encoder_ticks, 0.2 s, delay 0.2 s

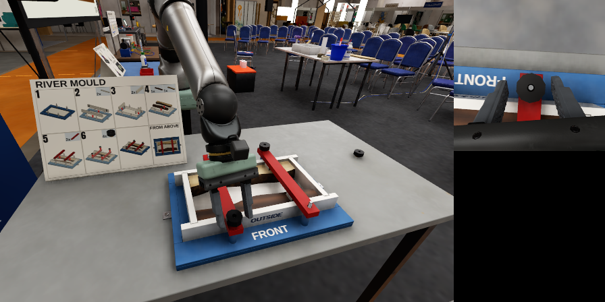R joints 5 61 16 65 -21 30 7, 801 49 95, 44 6 -90, 15 -99 1, 52. Torso joints 583. Base. Camera 1080 -56 437, -81 24 -53, 27 96 3
2106,2741,2227,2790,1810,2387,2127,52,583,0,0,2048

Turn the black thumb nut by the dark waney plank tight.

2264,2881,2537,2617,1787,2613,1490,53,583,0,0,2048
